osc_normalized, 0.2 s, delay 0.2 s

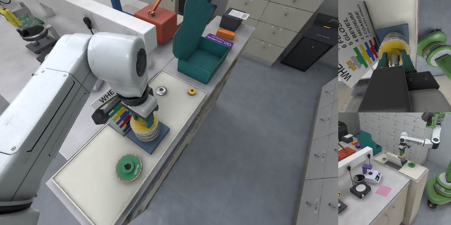R 691 311 139, 1 0 -100, -45 -89 0, 39. Base. Head 8 60. Camera 508 204 521, 49 7 -87, 14 -99 0

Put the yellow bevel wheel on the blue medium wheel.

[0.000, 0.000, 0.000, 0.000, 0.000, 0.000, -0.14, 0.000, 0.000, 0.000, 0.000, 0.000]
